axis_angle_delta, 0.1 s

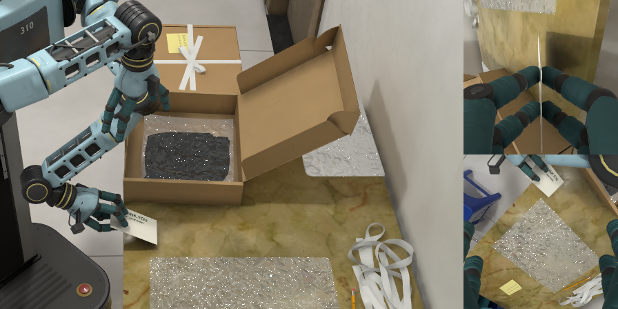R 406 71 424, 0 0 -100, 0 100 0, 112, tips 19 -66 131, 19 66 131, -19 66 131, -19 -66 131. L 359 69 67, 59 59 -55, -39 -39 -84, 0, tips 19 5 130, 19 -7 131, -19 -6 130, -19 6 130. Camera 1192 -725 1453, -40 58 -71, 76 64 9

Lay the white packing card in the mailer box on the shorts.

right position: 0.0 0.0 0.0; rotation: -0.29 -0.94 -0.17 0.1
left position: 0.8 0.8 4.3; rotation: 0.82 -0.28 0.50 0.4; thumb: 0.0 -0.7 -0.3; index: 0.0 1.2 -0.6; middle: 0.0 1.1 -0.5; ring: 0.0 -1.0 -0.5
